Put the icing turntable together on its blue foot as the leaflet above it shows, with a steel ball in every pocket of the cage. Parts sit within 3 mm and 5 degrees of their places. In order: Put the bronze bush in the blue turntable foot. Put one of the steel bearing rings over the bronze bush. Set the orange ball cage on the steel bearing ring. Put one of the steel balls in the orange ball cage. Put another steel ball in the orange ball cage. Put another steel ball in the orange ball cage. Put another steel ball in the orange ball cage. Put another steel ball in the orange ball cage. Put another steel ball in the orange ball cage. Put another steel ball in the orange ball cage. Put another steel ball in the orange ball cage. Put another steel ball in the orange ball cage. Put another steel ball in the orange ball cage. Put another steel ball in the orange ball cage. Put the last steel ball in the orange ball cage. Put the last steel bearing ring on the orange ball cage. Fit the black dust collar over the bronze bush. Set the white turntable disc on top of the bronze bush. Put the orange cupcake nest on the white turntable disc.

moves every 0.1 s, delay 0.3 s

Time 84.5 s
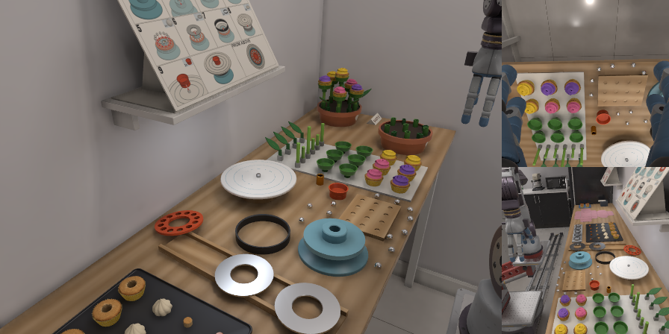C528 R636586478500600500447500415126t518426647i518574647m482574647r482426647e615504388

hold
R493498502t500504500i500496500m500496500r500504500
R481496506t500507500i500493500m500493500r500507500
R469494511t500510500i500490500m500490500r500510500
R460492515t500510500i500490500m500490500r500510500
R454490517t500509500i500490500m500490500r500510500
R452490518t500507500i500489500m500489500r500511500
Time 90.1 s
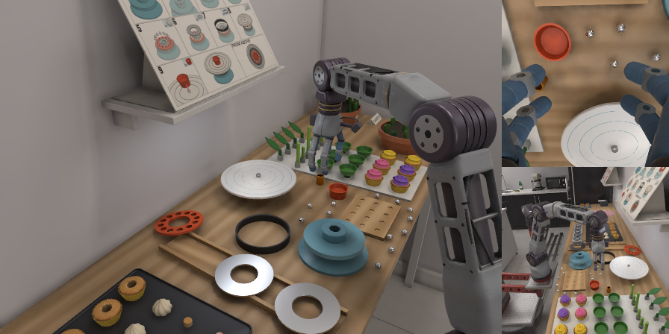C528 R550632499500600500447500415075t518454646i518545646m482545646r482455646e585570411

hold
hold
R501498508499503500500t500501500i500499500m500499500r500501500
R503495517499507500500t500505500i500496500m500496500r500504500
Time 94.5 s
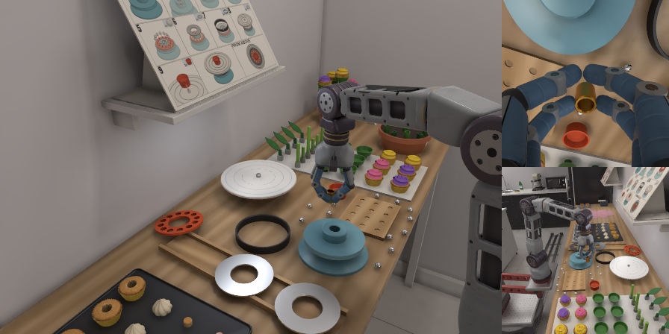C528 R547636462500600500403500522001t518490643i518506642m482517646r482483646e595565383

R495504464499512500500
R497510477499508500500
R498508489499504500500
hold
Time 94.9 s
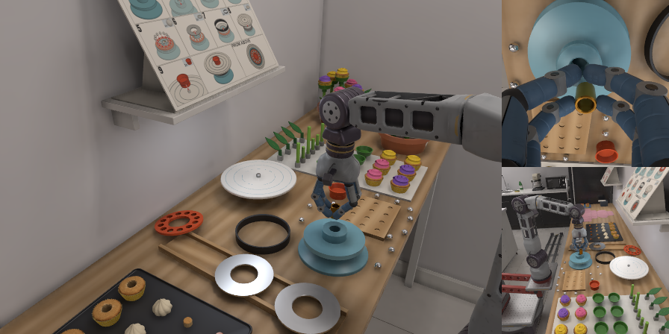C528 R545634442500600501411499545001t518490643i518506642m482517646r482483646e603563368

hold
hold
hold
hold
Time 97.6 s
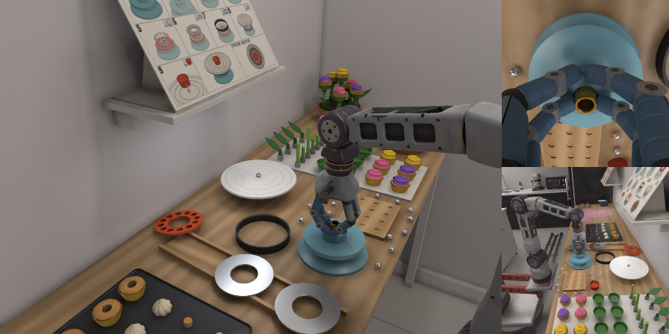C528 R544642438500600500413500549001t518490643i518506642m482517646r482483646e605563367

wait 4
Rt500498501i500503501m500491497r500509497
R500501500t500491502i500511503m500500499r500500499
R500500499t500486503i500518504m500507501r500493501
R498494495500501500500t500487502i500518503m500509500r500491500
R494488488m500509501r500491501
R488492475500503500500m500505500r500495500
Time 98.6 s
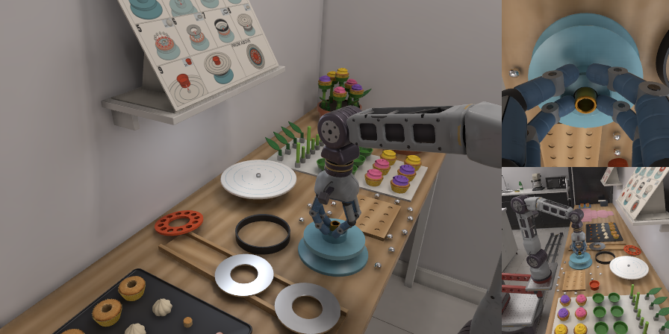C528 R544642438500600500413500549011t518485645i518512644m482518646r482482646e605563367

R483500463500505500500i500502500
R481507458500505500500
R480510457500505500500
R480512457499505500500m500499500r500501500
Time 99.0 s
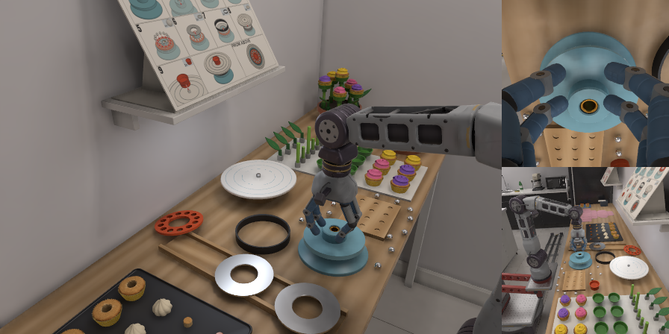C528 R541639430500600500415500552036t518474646i518526646m482527647r482473647e607563365

R480513457499505501500
R480513458500505501500
R482513460500505500500
R485513468499504500500
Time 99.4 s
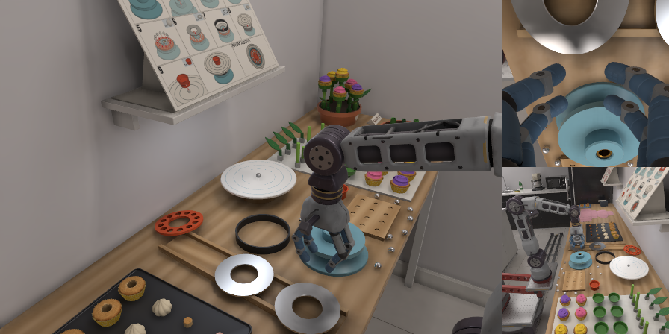C528 R533643411500600500419500559036t518474646i518526646m482527646r482473646e612564363

R490511478
R495506489499501501500
hold
R500500500
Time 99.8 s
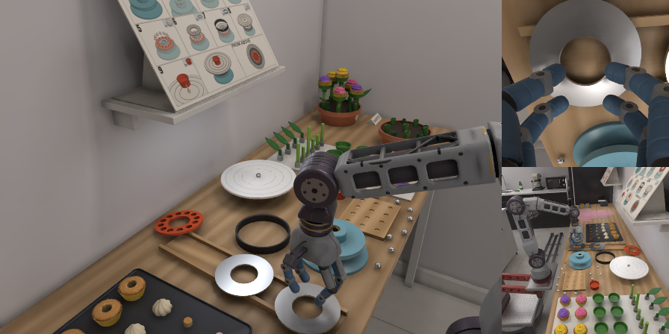C528 R526649396500600501423500564036t518474646i518526646m482526646r482474646e613564365

hold
Rt500499500i500501500m500501500r500499500
Rt500488502i500512502m500512502r500488502
Rt500462501i500537501m500537501r500462501
Rt500440491i500561491m500561491r500439491
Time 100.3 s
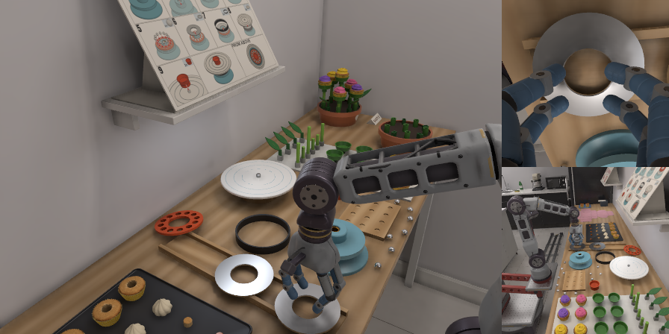C528 R525650394499600500423500564036t518474646i518526646m482526646r482474646e613564365

Rt500440480i500561482m500562482r500438482
Rt500460480i500544480m500544480r500457480
Rt500484488
hold
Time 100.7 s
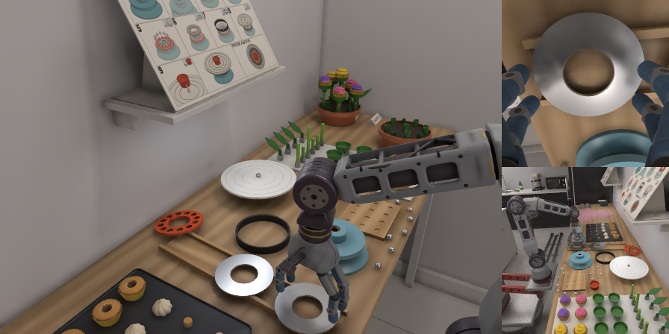C528 R525650394499600500423500564126t518427645i518571646m482570646r482429646e613564365

Rt500496495
Rt500498497
Rt500500499i500498501m500498501r500502502
Rt500504504i500494504m500494504r500506504
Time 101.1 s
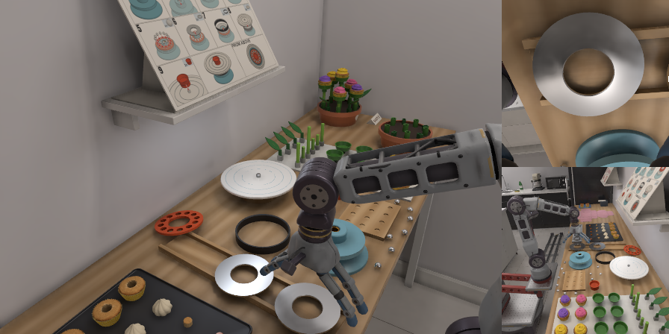C528 R525650394499600500423500564126t518401629i518602629m482602629r482399629e613564365

Rt500508507i500490505m500491505r500510506
Rt500510509i500489507m500489507r500512507
Rt500511509i500489507m500488507r500511507
Rt500511508i500489507m500489507r500511507
Rt500510507i500493505m500494504r500505504
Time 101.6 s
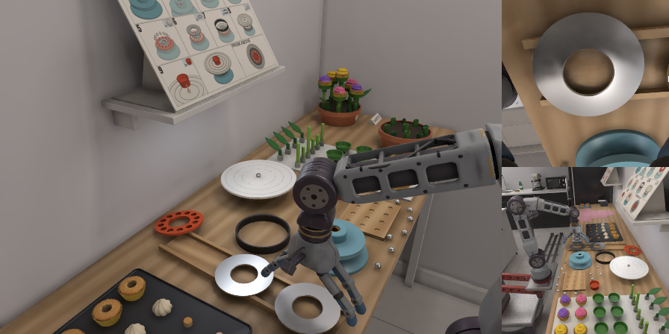C528 R525650394499600500423500564126t518404631i518597633m482597632r482404633e613564365

Rt500505503i500494504m500496503r500505503
Rt500503502i500495503m500497503r500504503
Rm500496503
Rt500500499m500498501r500502501
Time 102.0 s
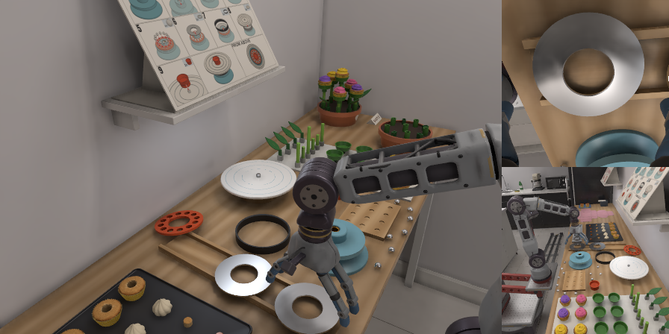C528 R525650394499600500423500564126t518417641i518584640m482584640r482416641e613564365

Rt500505502i500491504m500492503r500508503
R499502500t500499499i500501500m500498501r500501501
R498510500t500502501i500496502m500494503r500505503
R496518501501500500500t500506502i500491503m500490504r500509503
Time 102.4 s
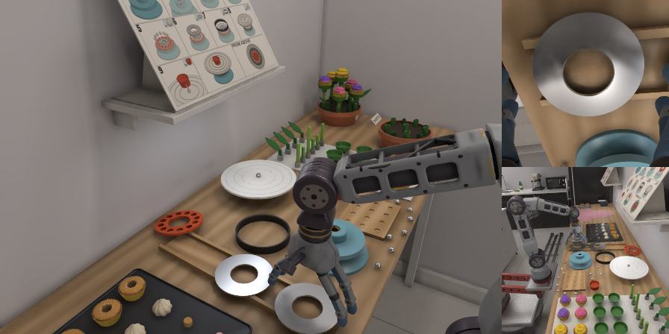C528 R525650394499600500423500564126t518420643i518580643m482581643r482420643e613564365

R497519501t500499500i500502499m500502499r500498499
R499516500m500505498
R500509500t500496499
hold
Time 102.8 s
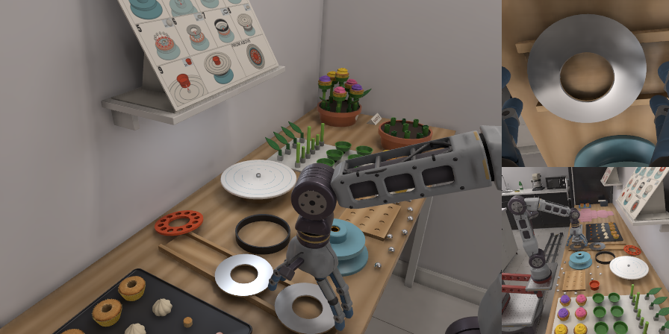C528 R525654394499600501423499564126t518423644i518575645m482575646r482425646e611564366

hold
hold
hold
Rt500507503i500497502m500496502r500504502
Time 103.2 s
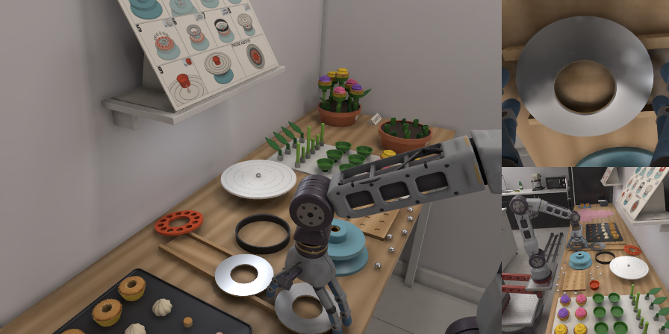C528 R524658394499600501423499564126t518421644i518579644m482579644r482421644e609564366

R500501500t500511503i500493503m500493503r500508503
Rt500513503i500490503m500490503r500511503
Rt500508501i500488502m500489502r500511502
Rt500496499i500494500m500494500r500506500
Rt500490497i500501500m500501500r500501500
Rt500500501i500489503m500489503r500512503
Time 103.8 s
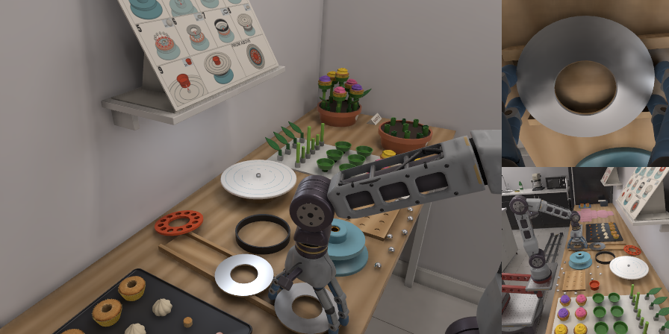C528 R524659394499600501423499564124t518432647i518572646m482572646r482429647e609564366

Rt500512504i500474505m500474505r500526505
R500498500t500522506i500462504m500462504r500537504
R501496501500501500500
R504488508500503500500r500538504
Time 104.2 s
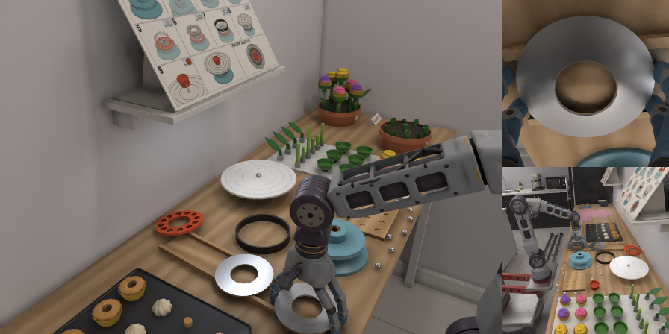C528 R524659394499600501423499564125t518427646i518568647m482569647r482432647e609564366

R508479517500506500500
R514474529500511500500i500467503m500467503
R519475540500515500500
R522477545500517500500
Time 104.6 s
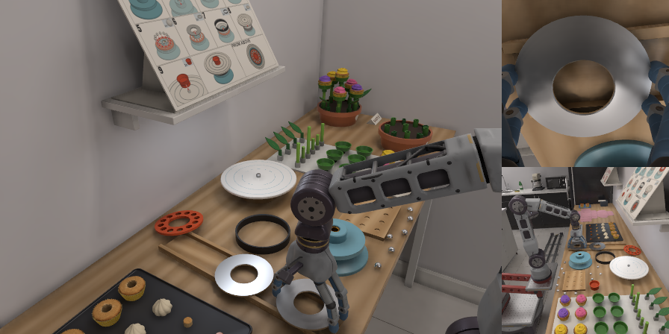C528 R525655396499600501425499566120t519430647i518565648m482566648r482431646e610564366

R523479546500517499500
R524480547500517499500
R524482548500517499500
R523487549500516500500
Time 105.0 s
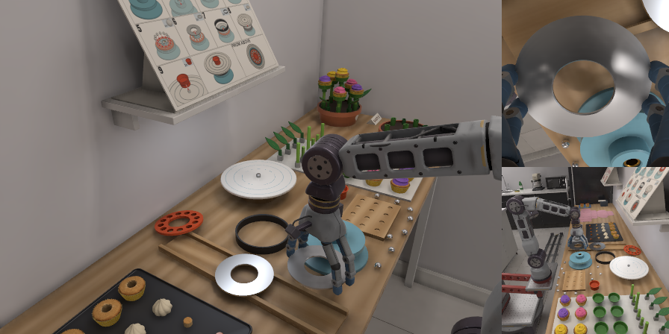C528 R533645414499600500442499581120t519430647i518565648m482566648r482431647e612564363

R522494546501516500500
R517505534501513499500
R510513520501508499500
R504512509
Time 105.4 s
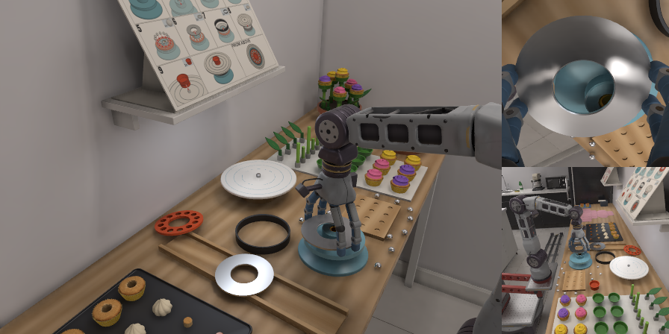C528 R542639434499600499463500593120t519430647i518565648m482566648r482431647e607563365

R501504503501501500500
hold
hold
R500500499
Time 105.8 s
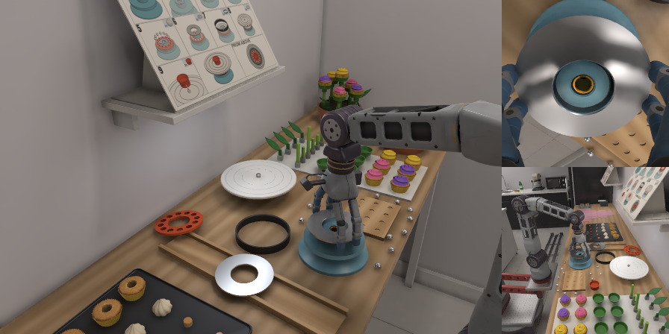C528 R546643442500600500473500596120t519430647i518565648m482566648r482431647e604563368

R500502498
R500505498
R500508499
R500508500
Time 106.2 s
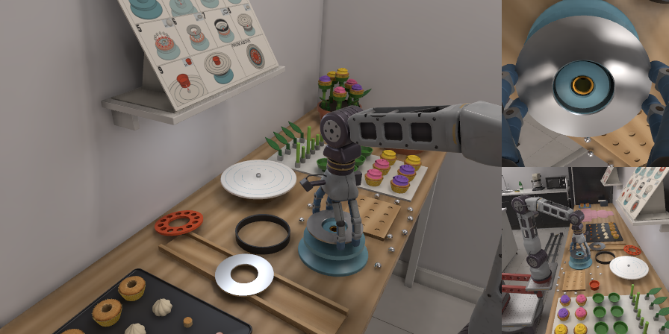C528 R546643442500600501473499596120t519430647i518565648m482566648r482431647e604563368

R500507500
R500504500
hold
hold
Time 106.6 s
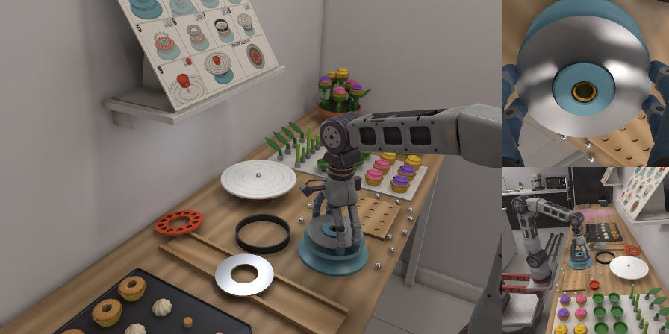C528 R546647442500600501473499596120t519430647i518566648m482566648r482431647e603563368

R500499500
R500500500t499513503i500475503m500475503r500529504
Rt500504501i500492502m500492502r500510502
R499497500t500499500i500501500m500501500r500499500
R494491502499502500500
R485487505499504501500t500499500
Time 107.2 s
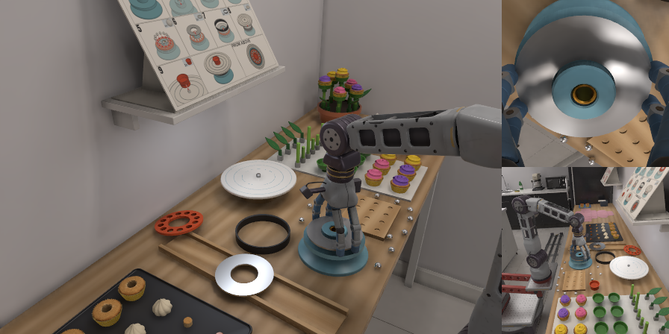C528 R546648442500600501473499596120t519430647i518566648m482566648r482431647e603563369

R469492511499509503500i500501500m500501500r500501501
R455499516499514504500t500497500i500505500m500505500r500497501
R448504519499517505500t500494497i500510497m500509497r500493498
R447504519500517506500t500491495i500512495m500512495r500490496
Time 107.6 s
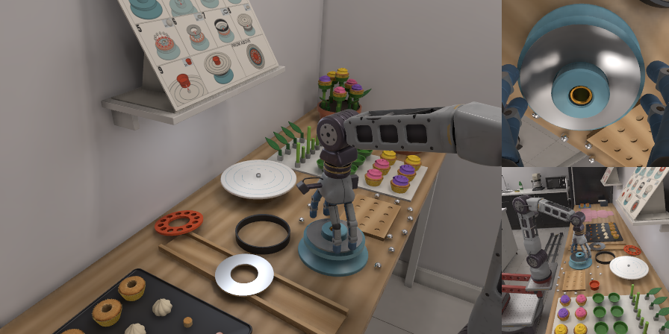C528 R543645443499600500476500597123t519428647i518567648m482567647r482429646e602563370

R447504518500517506500t500493496
R447504518500517506500i500506497
R447504519501517506500
R447504519502517506500
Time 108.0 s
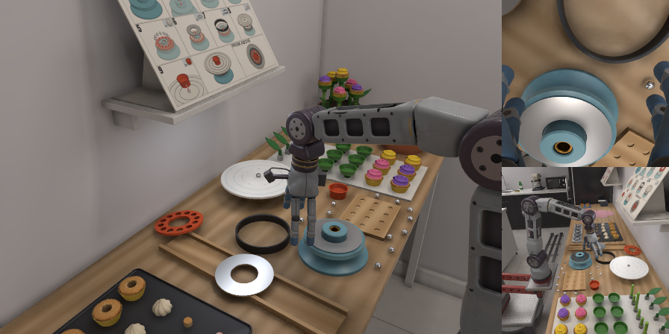C528 R522645449492600500499500600126t519423645i518575645m482575645r482424645e591565382

R447504518502517506500
R448504518502517506500
R448504518502517506500
R447504518503517506500
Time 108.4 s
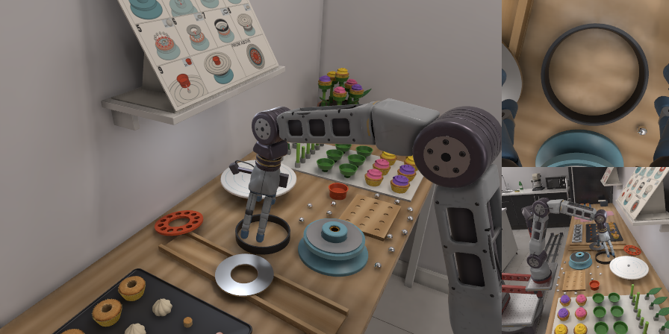C528 R498647457485599503524501597126t519418642i518581643m482581643r482419643e577569392

R447505518503517505500
R447505517503517505500
R447505518504517505500
R449504517504516505500
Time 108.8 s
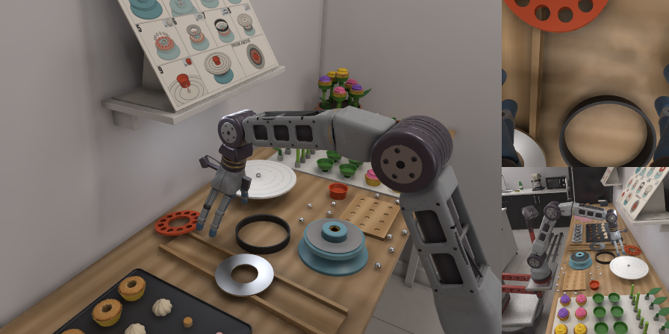C528 R475648464479597510548501588126t519418642i518581643m482581643r482419643e563577399

R458506514503513504500
R470507510503509503500
R484505505
R494501502501501501500
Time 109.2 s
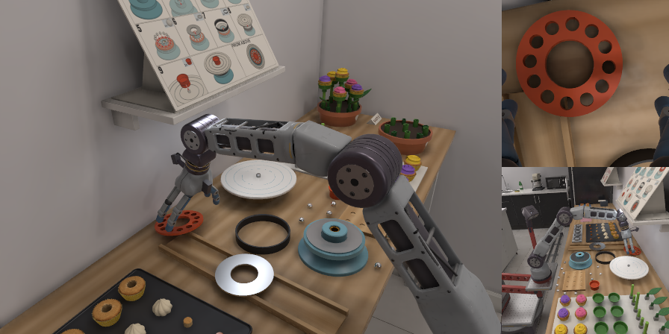C528 R452650471476595520568501573126t519418642i518581643m482581643r482419643e546588406

R500499501
hold
hold
hold
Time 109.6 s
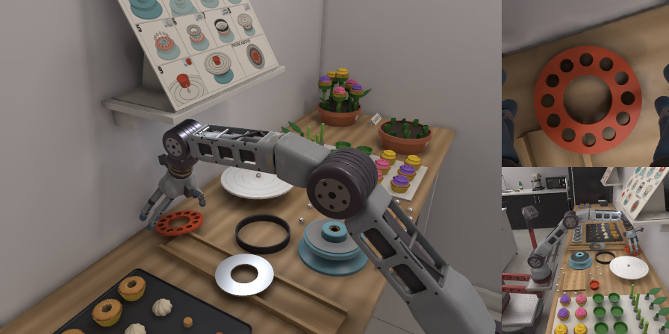C528 R444652473475594525574502567126t519418642i518581643m482581643r482419643e540595408

R501506500
R502512500
R502514500
R501511499501500500500
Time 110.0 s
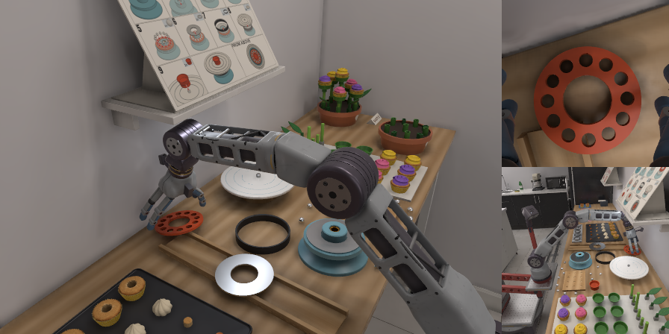C528 R444652473475594525574502567126t519418642i518581643m482581643r482419643e540594408

hold
R500502500
hold
hold
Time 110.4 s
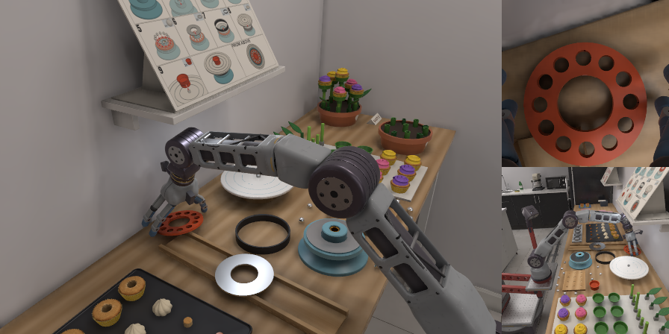C528 R445657473475593525574501567126t519418642i518581643m482581643r482419643e540594407

Rt500504502i500498501m500499501r500503502
R500501500t500508504i500495503m500496503r500507504
Rt500511504i500491504m500492504r500510504
Rt500510502i500489503m500489503
Ri500496502m500494502r500506501
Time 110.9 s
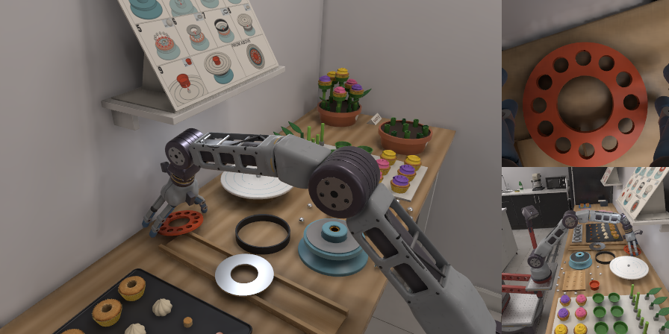C528 R445658473475593526574501568126t519420643i518580643m482581643r482420643e540594407

Ri500497501m500498501r500501500
Rt500497500i500498501m500496502r500502501
Rt500494499i500491502m500489503r500508503
R500499500t500497500i500487503m500485504r500513504
R502496499
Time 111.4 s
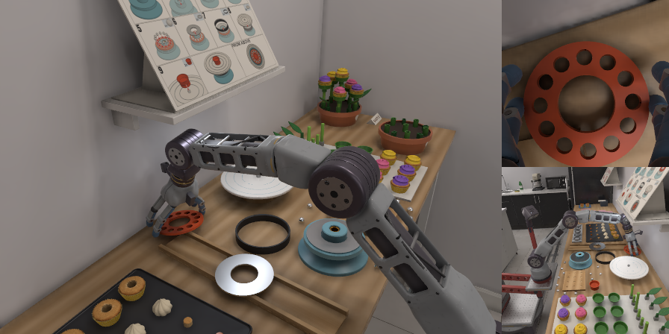C528 R445658473475593525574501568124t519432646i518572647m482574646r482428646e540594407

R511491496500502500500t500502501
R522487493501505500500
R536486488501508501500
R547487485502510501500i500499500
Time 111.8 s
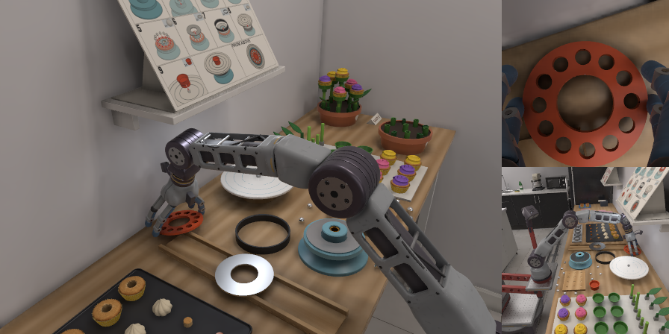C528 R445657473475593525574501568117t519428646i518561649m482571647r482427646e541593407

R552487483502512501500
R553489482502512501500
R553489482502512500500
R552489483502512500500
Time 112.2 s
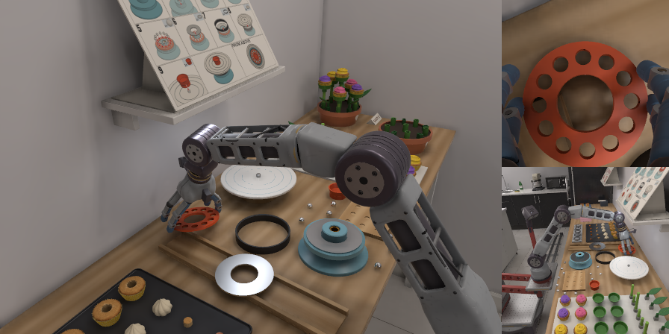C528 R459652469477593530581501559113t519429647i518558650m482571647r482427646e553582400

R552490483502512500500
R553489483502512500500
R552489483502512500500
R552489483502512500500
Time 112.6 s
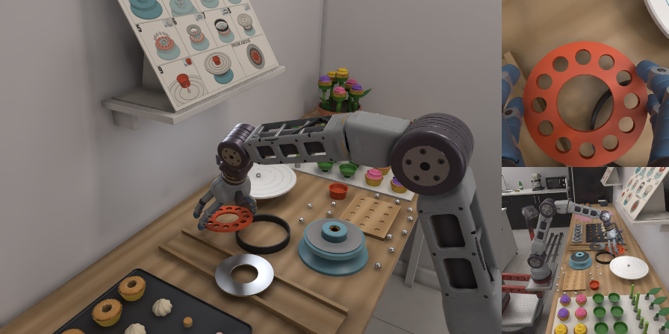C528 R482647463481591537590501544112t519429647i518557650m482571647r482427646e572570389

R552489483502512499500
R552489483502512499500
R552490483502512500500
R552490483502512500500
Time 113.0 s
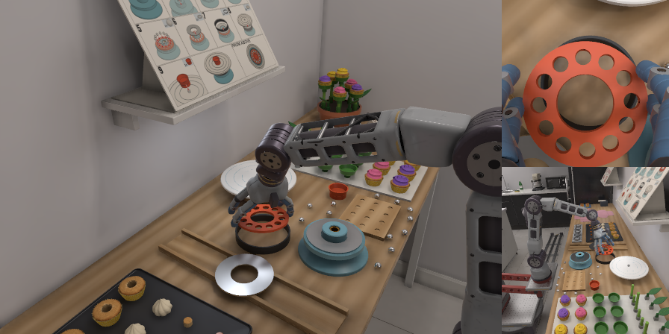C528 R505643456487590543596501528112t519429647i518557650m482571647r482427646e590565378

R552493483502512499500
R549497483502512499500
R538505487502509499500
R525510492501506499500
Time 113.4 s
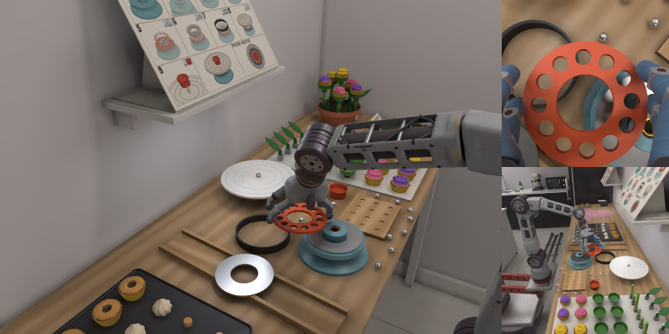C528 R528638450494588547599501510112t519429647i518557650m482571647r482427646e607563366

R512508497
R503503499
hold
hold
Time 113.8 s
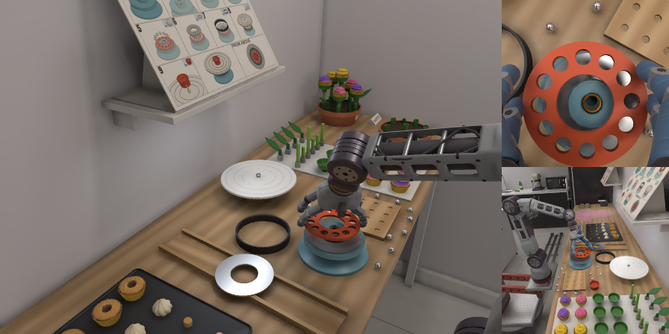C528 R546640445501587550600500497112t519429647i518557650m482571647r482427646e618565357

hold
R500501499500503500500
R500503499500504500500
R500507499500503500500
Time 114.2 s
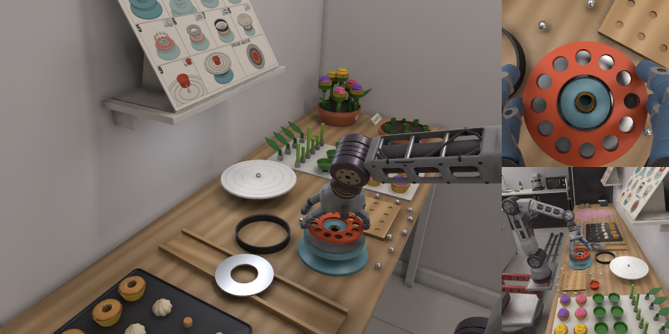C528 R546640445502587550600500496112t519429647i518557650m482571647r482427646e618565357

R501510500
R501512500
R500510500
R500506500
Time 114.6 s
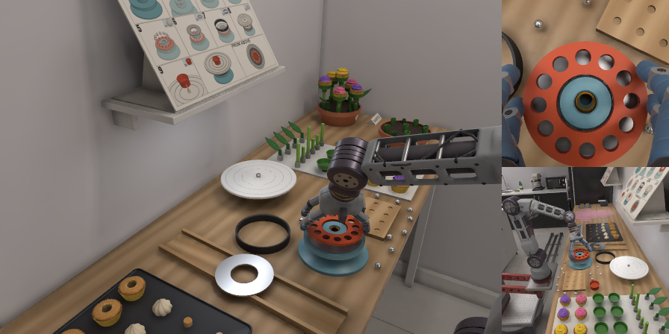C528 R547643444504587550600500492112t519429647i518557650m482571647r482427646e617565358

hold
hold
hold
R500499500t500498499i500505499m500492502r500508502
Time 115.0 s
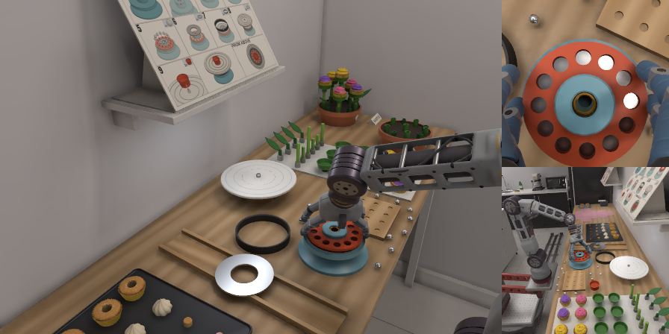C528 R547646444504587550600500492112t519429647i518557650m482571647r482427646e617565359

R500494500t500495498i500514497m500501500r500501500
R500489500t500493497i500520495m500507498r500495498
R500486500t500494498i500516495m500507497r500494498
R500486500m500506498r500494498
R500491500m500503499r500497499
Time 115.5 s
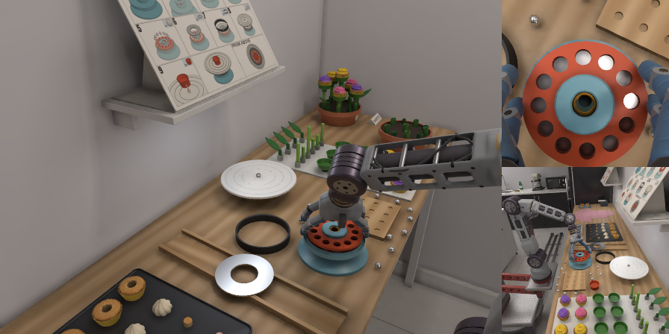C528 R547645444504587550600500492119t519427646i518562649m482572646r482427646e617565358

Rm500501500
Rr500501500
hold
hold
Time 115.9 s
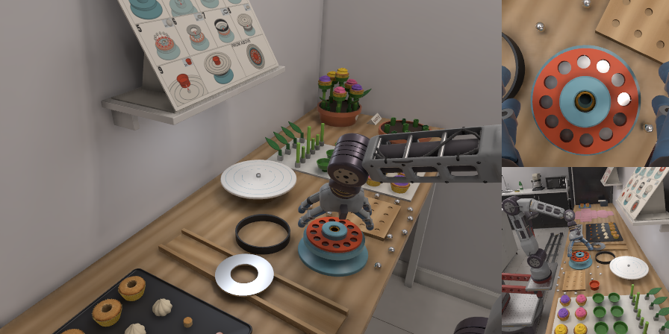C528 R547640444504587550600500492126t519421644i518578644m482579644r482421644e618565357

Rt500501500m500499500
Rt500502501i500498501m500497501r500502501
Rt500504502i500497502m500496502r500503502
Ri500496502m500496502r500504502
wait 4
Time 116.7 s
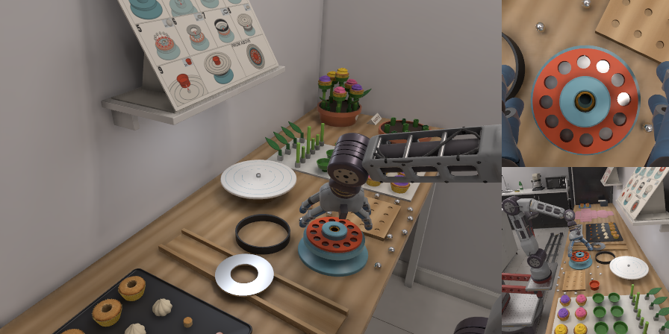C528 R547640444504587550600500492126t519425646i518575646m482575646r482425646e618565358

R496497508498500500500t500502500i500497500m500498500r500503500
R492494518495499500500t500506500i500494500m500494500r500506500
R487495530491499501500t500509500i500491500m500491500r500509500
R483496540487499502500t500510500i500490500m500490500r500510500
R481499546485499502500t500510500i500489500m500490500r500511500
R481503546486499501500t500508500i500489500m500489500r500511500
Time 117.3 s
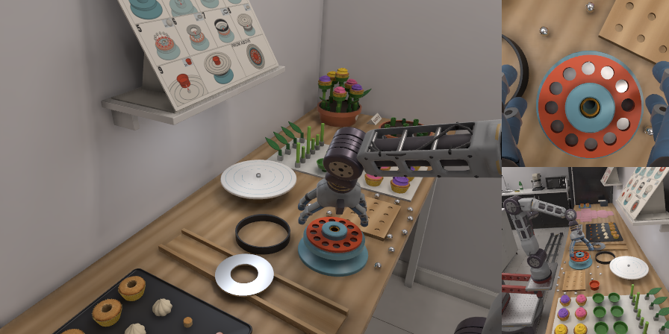C528 R545639448504588547600500492126t519428646i518571646m482571647r482429646e614564360

R482513542486499501500t500506500i500489500m500489500r500511500
R484525536485499502500t500505500i500489500m500489500r500511500
R489535527486499502500t500506500i500488499m500489499r500512499
R493540518487499501500t500507500i500488495m500488495r500512495
